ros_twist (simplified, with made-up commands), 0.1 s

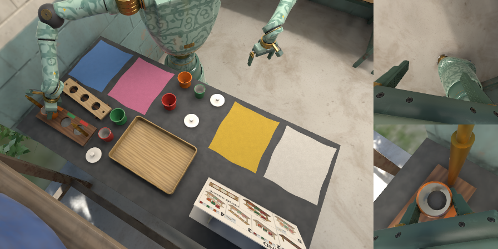R 215 -799 53, -1 -57 -82, -100 4 -1, 57. L 342 332 85, 0 0 -100, 0 -100 0, 110. Base. Camera 935 -290 1035, -37 12 -92, 35 93 -2

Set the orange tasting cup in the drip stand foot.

right_twist: {linear: {x: 0.006, y: -0.002, z: -0.007}, angular: {x: 0.00, y: 0.00, z: 0.00}}
right_gripper: {position: 0.055}
left_twist: {linear: {x: 0.000, y: 0.000, z: 0.000}, angular: {x: 0.00, y: 0.00, z: 0.00}}
left_gripper: {position: 0.110}
cmd_vel: {linear: {x: 0.000, y: 0.000}, angular: {z: 0.00}}
